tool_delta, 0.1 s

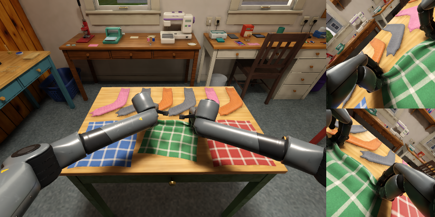R 145 556 514, 0 100 2, 3 -2 100, 0, tips 17 41 122, 24 56 124, 6 55 123, -14 43 57. L -50 556 544, -4 100 0, -15 0 -99, 0, tips 17 -43 121, 24 -58 124, 6 -55 122, -14 -43 57. Base. Head -5 41. Camera 687, 0 66 75, 100 0 0

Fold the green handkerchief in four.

R500500497t501509497i500495499m500496498r500500500 L500500498t501494498i500504499m500503499r500501501
